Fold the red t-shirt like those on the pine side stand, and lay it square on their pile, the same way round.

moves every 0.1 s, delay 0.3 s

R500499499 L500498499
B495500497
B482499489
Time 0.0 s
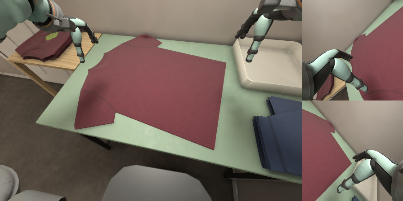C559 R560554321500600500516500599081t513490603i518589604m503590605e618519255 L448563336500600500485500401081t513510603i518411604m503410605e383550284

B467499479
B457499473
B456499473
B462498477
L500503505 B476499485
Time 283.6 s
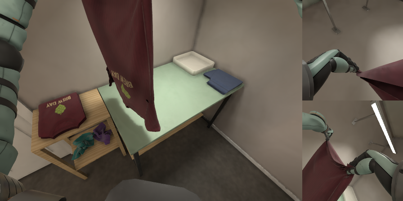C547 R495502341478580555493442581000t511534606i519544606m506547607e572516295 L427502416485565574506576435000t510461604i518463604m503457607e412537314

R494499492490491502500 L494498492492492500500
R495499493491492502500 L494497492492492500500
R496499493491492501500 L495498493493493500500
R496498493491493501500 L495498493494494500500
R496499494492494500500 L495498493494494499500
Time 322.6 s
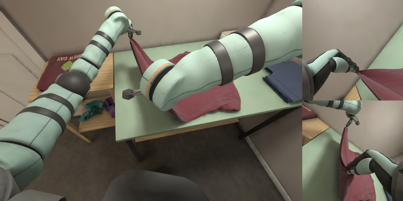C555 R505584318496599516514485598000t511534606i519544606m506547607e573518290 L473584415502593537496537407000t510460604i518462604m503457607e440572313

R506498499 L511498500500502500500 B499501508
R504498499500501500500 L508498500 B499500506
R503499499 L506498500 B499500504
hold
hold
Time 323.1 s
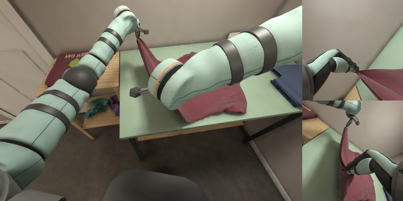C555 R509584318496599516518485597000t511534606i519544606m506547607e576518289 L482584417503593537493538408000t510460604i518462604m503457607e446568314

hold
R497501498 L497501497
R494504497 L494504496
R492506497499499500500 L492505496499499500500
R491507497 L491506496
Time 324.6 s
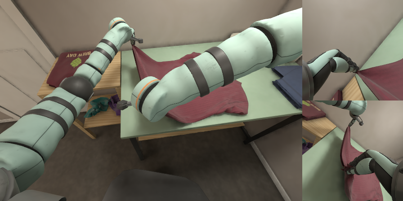C555 R499595315496599512515488598000t511534606i519544606m506547607e565524293 L473595414502594535496535406000t510460604i518462604m503457607e439577311

R488513495499499500500 L488512495
R488513495499499500500 L488513495499499500500
R487514495499499500500 L488513495499499500500
R488514495499499500500 L488513495499499500500
R488514495499499500500 L489513495499499500500
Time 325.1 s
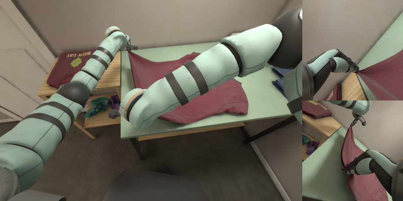C555 R492603314498599510513490599000t511534606i519544606m506547607e556529295 L466603412501595532498532405000t510460604i518462604m503457607e435582309

R489514496499499500500 L489514495499499500500
R489513496499499500500 L489513495499499500500
R489513495500498499500 L490513495498499500500
R490513495 L490513495
R490513496499499500500 L490513495499499500500
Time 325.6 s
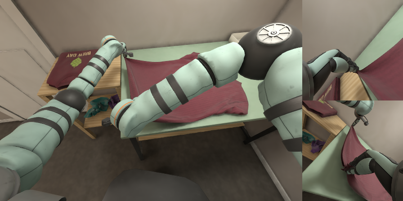C555 R485612312498600508511492599000t511534606i519544606m506547607e549536296 L459612410500595530499530405000t510460604i518462604m503457607e431586306

R490513496 L491512495
R491512496499499500500 L492511496499499500500
R492511496 L492511496
R493510497500499500500 L493510496499499500500
R494510497500499499500 L493509496
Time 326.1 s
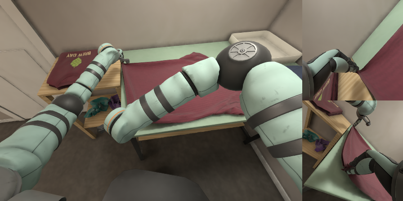C555 R478620310499600506509494599000t511534606i519544606m506547607e542543296 L453620408500596528501528404000t510460604i518462604m503457607e428589304

R494509497 L493508496
R494507496500499500500 L495507497
R496506497 L496506497499499500500
R498503498
L500499498500500500500
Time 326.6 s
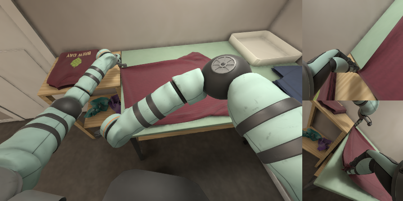C555 R474627309501600506507494600000t511534606i519544606m506547607e537549294 L449627407500596527502527404000t510460604i518462604m503457607e426592302

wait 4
L500497499
hold
L500498499
hold
hold
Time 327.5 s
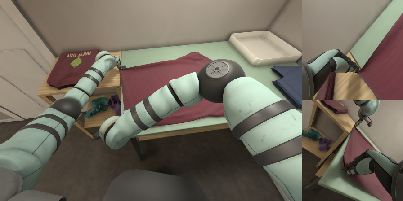C555 R473629308500600506506494600000t511534606i519544606m506547607e536551294 L447629407500597526502526403000t510460604i518462604m503457607e426592302

hold
R501503498499500500500
R501507497498500500500
R501507497
R501506497499500500500
R501504498
hold
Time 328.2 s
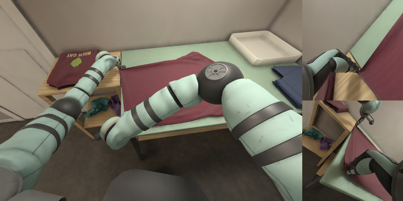C555 R473631308500600504506496600000t511534606i519544606m506547607e536552294 L447629407500597526502526403000t510460604i518462604m503457607e426592302

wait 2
Rt505533484i497480490m498488493
Rt503512495i499497498m498500497
Rt502486500i499518501m498517500
Rt502477499i499522499m500521499
Rt502473499i499522499m500519499
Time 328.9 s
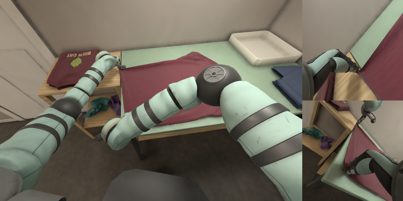C555 R473633308500600503506497600000t511534606i519544606m505547607e536554294 L447629407500597526502526403000t510460604i518462604m503457607e426592302

Rt500484499i500512499m500509499
Rt500494499
Ri500501500
hold
Ri500499500
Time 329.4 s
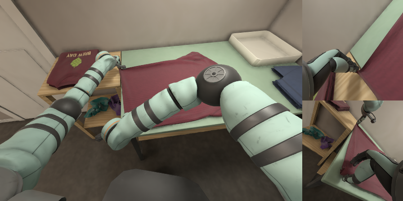C555 R473633308500600503506497600045t513511605i518568606m504569605e536554294 L447629407500597526502526403000t510460604i518462604m503457607e426592302

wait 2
R500492499
R500486499
R501482498501500500500
R501479498
R501478499501500500500
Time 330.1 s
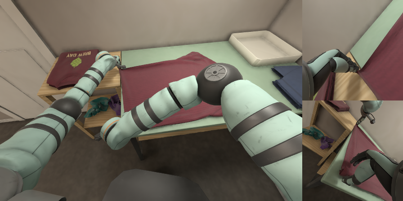C555 R473631308500600503506497600046t513510604i518568606m504569605e536553294 L447629407500597526502526403000t510460604i518462604m503457607e426592302

R501479499
R500481499501500500500
R501484499
R501490499
hold
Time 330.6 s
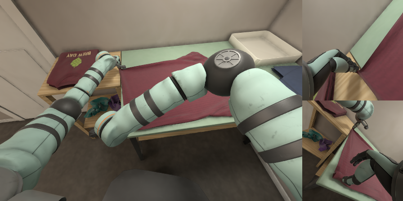C555 R473620308500600505506495600046t513510604i518568606m504569605e537545294 L447629407500597526502526403000t510460604i518462604m503457607e426592302

hold
hold
R509496503
R517492508501499500500
R522490510
R525489512501499500500
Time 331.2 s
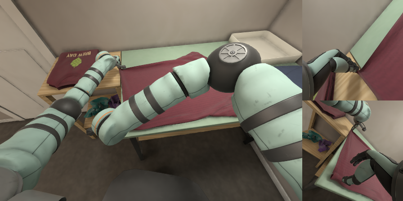C555 R473617308500600505506495600046t513510604i518568606m504569605e537542294 L447629407500597526502526403000t510460604i518462604m503457607e426592302

R527488514501498500500
R529488515
R531488516501499500500
R532488518
R533489520501499500500
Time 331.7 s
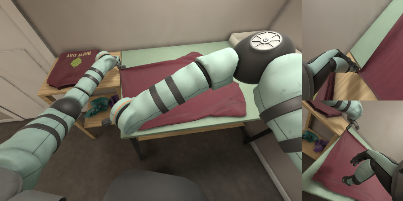C555 R485613314500600507504493600046t513510604i518568606m504569605e551539297 L447629407500597526502526403000t510460604i518462604m503457607e426592302

R535490521
R536492522502499499500
R537493523
R537494524501499500500
R537494525501499500500
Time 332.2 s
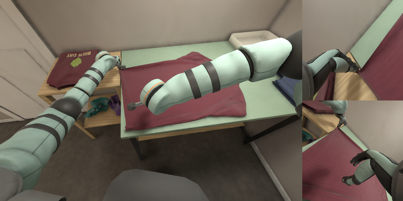C555 R503607325499600508502492600046t513510604i518568606m504569605e572536295 L447629407500597526502526403000t510460604i518462604m503457607e425592302

R537494526
R537494526502499500500
R536494526
R535495526
R534495526501500500500
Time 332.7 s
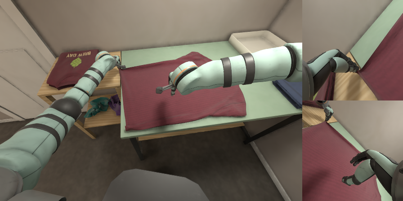C555 R523604340500600510500490600046t513510604i518568606m504569605e590537290 L447629407500597526502526403000t510460604i518462604m503457607e425592302

R533496525
R532496525502499500500
R531496524e505502497
R528497523
R526497522
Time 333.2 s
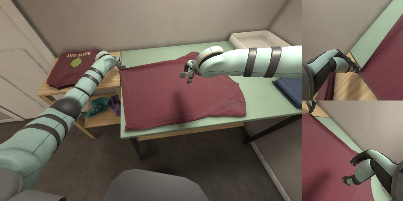C555 R542602355500599512499488599046t513510604i518568606m504569605e601539284 L447629407500597526502526403000t510460604i518462604m503457607e425592302

R524497521
R522498519501500500500
R520498517
R516498513
R509498507501500499500
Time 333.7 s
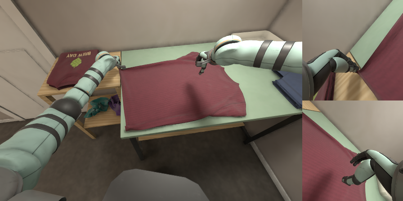C555 R558602369499599513498487599046t513510604i518568606m504569605e603540282 L447629407500597526502526403000t510460604i518462604m503457607e425592302

hold
R500498499501500500500
hold
hold
hold
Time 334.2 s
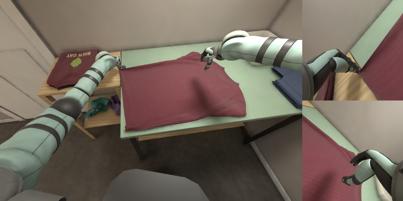C555 R565601375500599514497486599046t513510604i518568606m504569605e602542283 L447629407500597526502526403000t510460604i518462604m503457607e425592302

hold
R499499498
R498499498
hold
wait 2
R500500499 L500496498
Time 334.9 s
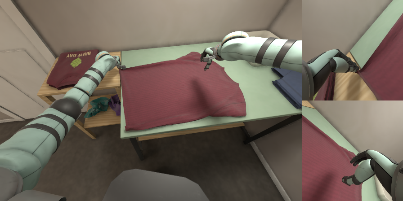C555 R565602375500599514497486599046t513510604i518568606m504569605e602542283 L447629407500597526502526403000t510460604i518462604m503457607e425592302

R500505499e502518502 Le497502503
R500510499e506533502 Le495509504
R500514499e507538503 L500498499e495515505
R500515500500500500500e506538503 Le495517505
R501515499e506538503 Le495518506
R500512498e505535503 Le496517506
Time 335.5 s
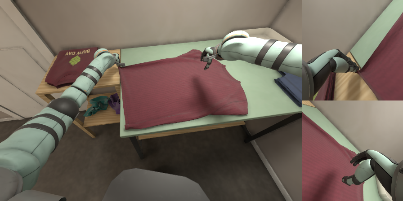C556 R564602374499599514497486599046t513510604i518568606m504569605e604545282 L447625405500597526502526403000t510460604i518462604m503457607e423591301

R499509498e503532503 L500497498e497515506
R499506498e501528503 L500498499e499510505
Re499522502 L500499499e501505504
R500498498
hold
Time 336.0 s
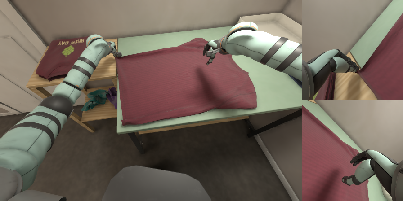C558 R563599367499599514497486599046t513510604i518568606m504569605e607554276 L445614399499597526502526403000t510460604i518462604m503457607e418590296

hold
hold
hold
hold
B500499501
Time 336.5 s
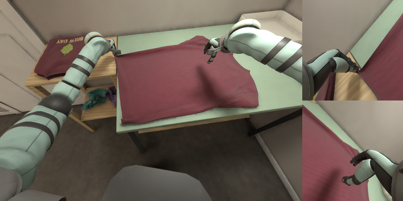C559 R563598367499599514497486599046t513510604i518568606m504569605e607558276 L445613398499597526502526403000t510460604i518462604m503457607e418590296

B501498502
L501498499 B501498503
L502498499500501500500 B501497503
L501498499 B502496504
L501498499500501500500 B502495505
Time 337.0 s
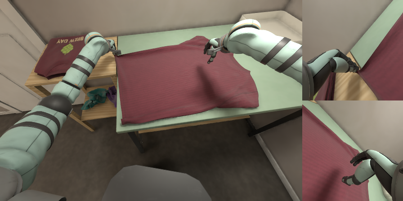C559 R563598367499599514497486599046t513510604i518568606m504569605e607558276 L445613398500597526502526403000t510460604i518462604m503457607e418590297

L502499500500501500500 B502494506
L502498500500501500500 B503493507
L502498499500502500500 B503492507
L502499499 B503491508
L503498499500501500500 B504491509
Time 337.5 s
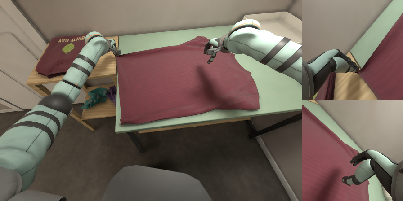C559 R563598367499599514497486599046t513510604i518568606m504569605e607558275 L446613399500597526500526403000t510460604i518462604m503457607e418590297

L503498500500502500500 B504491510
L503499501500502500500 B504490510
L503498500500502500500 B504489511
L504498499500502500500 B505488511
L504498499500503500500 B505487512
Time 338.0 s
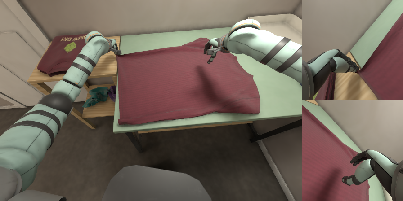C559 R563598367499599514497486599046t513510604i518568606m504569605e607558275 L447613399501597526497526403000t510460604i518462604m503457607e418589297

L504498500500503500500 B505487513
L503498500500502500500 B505487513
L503498500500502499500 B506487513
L504499500500503499500 B506486514
L504499500500503500500 B506485515
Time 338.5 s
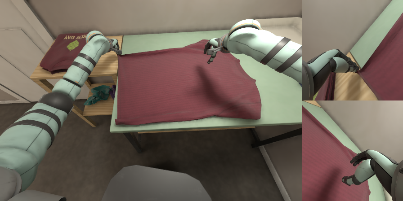C559 R563598367499599514497486599046t513510604i518568606m504569605e606558275 L449613400502597526492526404000t510460604i518462604m503457607e419588298

L505498500500503500500 B506485515
L505497500500503500500 B506485514
L504498499500503500500 B506485515
L504498499500503500500 B506485515
L504498500500503500500 B506484515
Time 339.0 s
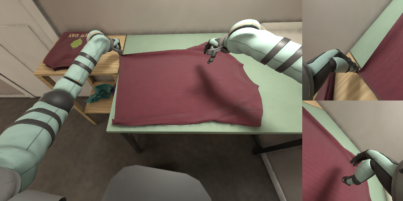C559 R563598367499599514497486599046t513510604i518568606m504569605e606558275 L452613401504597525487526404000t510460604i518462604m503457607e419588299

L505498500500503500500 B506484516
L505498499500503500500 B507485516
L504499499500503500500 B507485515
L504499500500503499500 B506485515
L504498499500503499500 B506485515
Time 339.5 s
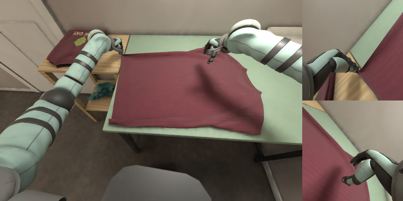C559 R563598367499599514497486599046t513510604i518568606m504569605e606558275 L454613401505597525481526405000t510460604i518462604m503457607e420587300

L504497498501503500500 B506485515
L504498499 B506485515
L504498500500502500500 B506485514
L504498500500503500500 B506485514
L504498499500503500500 B506486514
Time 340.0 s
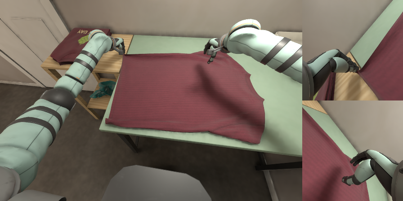C559 R563598367499599514497486599046t513510604i518568606m504569605e606558275 L457613401507596525475526407000t510460604i518462604m503457607e421586300

L504498498500503500500 B505487513
L503498498500502500500 B505487513
L503498498500502500500 B505487512
L503498499500502499500 B505488512
L503498499500502499500 B505489511
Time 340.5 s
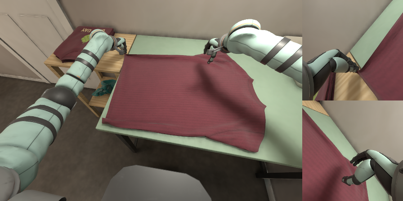C559 R563598367499599514497486599046t513510604i518568606m504569605e606558275 L459613401508597525470526408000t510460604i518462604m503457607e422585301

L503498499500502500500 B504490510
L503498499500502500500 B504490510
L502498498500502500500 B504490510
L502498498500502500500 B503491509
L502499499 B503492507
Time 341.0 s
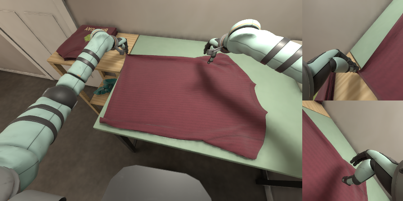C559 R563599367499599514497486599046t513510604i518568606m504569605e606558275 L461613402509597524467526409000t510460604i518462604m503457607e423585301

L502498498500501500500 B503493507
B503494506
L501499499500501500500 B502495505
B502496505
L501498498500501500500 B501496504
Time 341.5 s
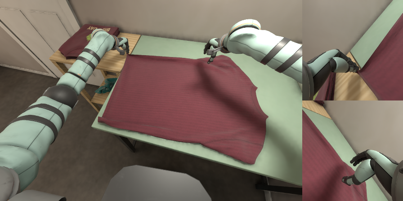C559 R563598367499599514497486599046t513510604i518568606m504569605e607558275 L463613402510597524464526410000t510460604i518462604m503457607e424584302

B501497503
B501498502
hold
hold
hold
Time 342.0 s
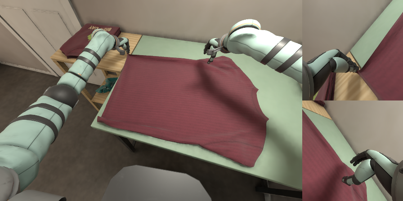C559 R563598367499599514497486599046t513510604i518568606m504569605e607558276 L463613402510597524462526411000t510460604i518462604m503457607e424584302

hold
R506499502500501500500t500501500
R513500505501502500500t500508499i500495499m500497499
R517500507501503500500t500503500i500498500m500498500
R520501509501504500500t500507500i500496500m500497500
R521501510501504500500t500499500i500501500
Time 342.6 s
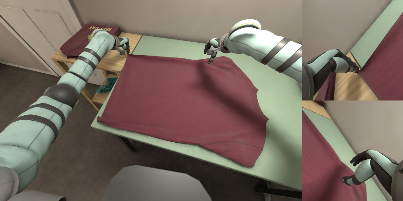C559 R564598367499599514498486599046t513510604i518568606m504569605e607558276 L463613402510597524462526411000t510460604i518462604m503457607e425584302

R523501510501504500500t500498500i500500499
R524501511501505500500i500501500
R524501512501505499500
R524500512501504499500
R523500511501504500500
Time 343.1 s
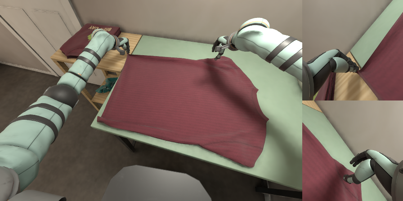C559 R576600373500599515505485599038t513515604i518565605m504566605e607559275 L463613402510597524462526411000t510460604i518462604m503457607e425584302

R522501509501504500500
R520501508501504499500
R517500508501504499500
R513499506501503500500
R507499502
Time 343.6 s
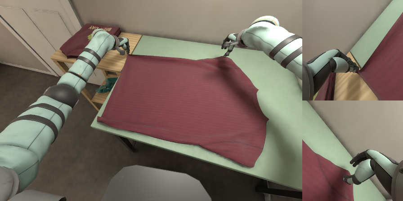C559 R589601380501599516513484598040t513513604i518566605m504565605e604559277 L463613402510597524462526411000t510460604i518462604m503457607e425584302

hold
hold
hold
hold
R499498499e493511503
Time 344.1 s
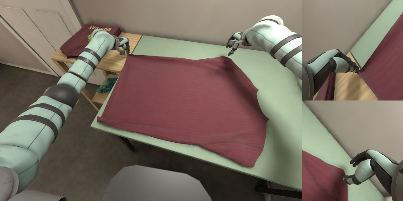C559 R595602383502599517517483597040t513513604i518566605m504565605e602560279 L463613402510597524462526411000t510460604i518462604m503457607e425584302

Re490521502
Re488523502
Re487522503
Re485521503
Re482519504
Re480517504
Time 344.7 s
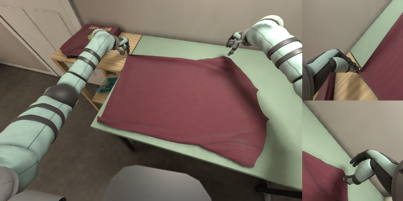C559 R595602383502599517517483597040t513513604i518566605m504565605e600567279 L463613402510597524462526411000t510460604i518462604m503457607e425584302

R500498498e479515505
R500498498501501499500e479513506
R500500501500501499500e482505506
R501503504
R501505507499500500500
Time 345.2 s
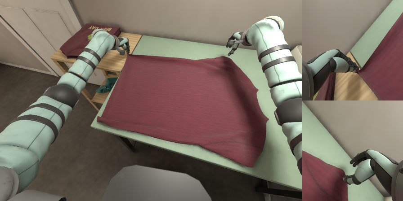C559 R595602383502599517516483597040t513513604i518566605m504565605e591578280 L463613402510597524462526411000t510460604i518462604m503457607e425584302

R501506508
R502507507499500500500
R502509506
R501510505
R500510503499500499500
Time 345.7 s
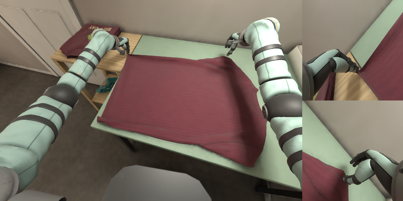C559 R596605386503599516517484597040t513513604i518566605m504565605e585576284 L463613402510597524462526411000t510460604i518462604m503457607e425584302

R500510500
R499511498
R499511497
R499510495e488485506
R499508494e492493503
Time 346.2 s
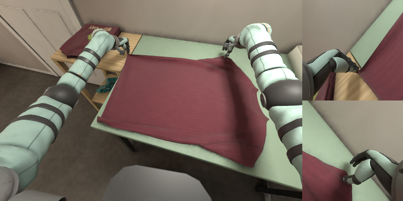C559 R597612390503599513517486598040t513513604i518566605m504565605e580568288 L463613402510597524462526411000t510460604i518462604m503457607e425584302

R499507493e499505499
R499505494e501509498
Re501505499
Rt500500501
R499499495
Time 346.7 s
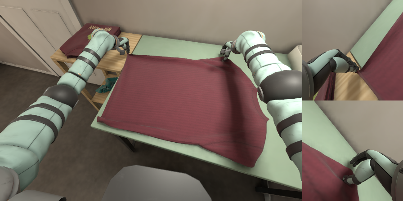C559 R597618390503599514517486598040t513513604i518566605m504565605e577564290 L463613402510597524462526411000t510460604i518462604m503457607e425584302

Re499501499
Rt501499500
hold
Rt501500500i500499500m500499500
Rt500504500i500495500m500495500
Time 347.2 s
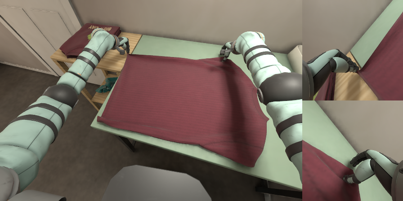C559 R597619390503599514517486598039t512514605i518566605m504565605e577564290 L463613402510597524462526411000t510460604i518462604m503457607e425584302

Ri500495500
Rt500504500i500495500m500495500
Rt500504500i500494500m500495500
Rt500504500i500495500m500495500
Rt500505500i500494500m500495500
